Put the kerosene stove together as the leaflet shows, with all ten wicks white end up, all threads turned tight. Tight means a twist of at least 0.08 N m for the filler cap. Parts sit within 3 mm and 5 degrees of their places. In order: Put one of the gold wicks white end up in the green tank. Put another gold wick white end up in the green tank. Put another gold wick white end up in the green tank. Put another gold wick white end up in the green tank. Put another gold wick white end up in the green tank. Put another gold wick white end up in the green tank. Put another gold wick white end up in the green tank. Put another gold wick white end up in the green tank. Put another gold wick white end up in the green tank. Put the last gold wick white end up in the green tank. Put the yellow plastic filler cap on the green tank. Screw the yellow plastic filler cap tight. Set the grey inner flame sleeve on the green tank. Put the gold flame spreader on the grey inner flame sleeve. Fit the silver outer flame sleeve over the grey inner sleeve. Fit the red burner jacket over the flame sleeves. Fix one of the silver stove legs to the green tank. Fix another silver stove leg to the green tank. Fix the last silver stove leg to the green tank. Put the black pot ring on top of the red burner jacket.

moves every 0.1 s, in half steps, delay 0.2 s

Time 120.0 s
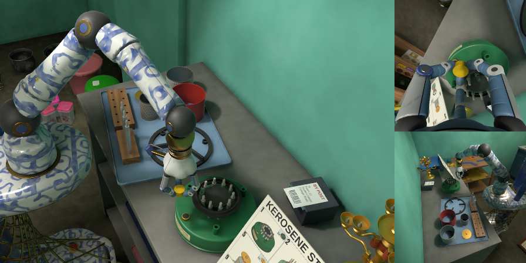C542 R499724433500600500585500553025t500480646i518511646m481510647e443633484

R511518487500510498500
R502520498t500509496i490494496
R500514500
hold
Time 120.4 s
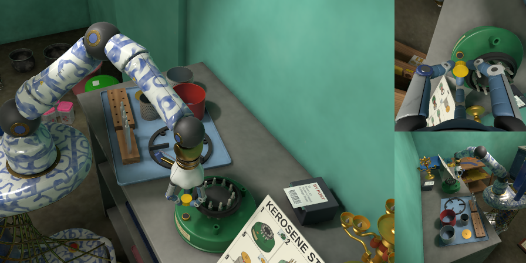C542 R502728429500600500589500545025t500481646i519511646m482510647e447636482

R500502500
hold
hold
R498512498498500498500
R498524498496500498500e505508512
